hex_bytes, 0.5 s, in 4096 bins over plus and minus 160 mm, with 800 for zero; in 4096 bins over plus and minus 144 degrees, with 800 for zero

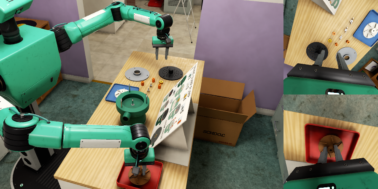R -4 840 552, 1 100 0, -100 1 -7, 23. L 117 692 1203, 0 100 0, -100 0 -5, 42. Base. Camera 873, 0 63 78, 100 -1 0

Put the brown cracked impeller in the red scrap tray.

7FD7F9855803801807FFF8008008008008008009EC800800800
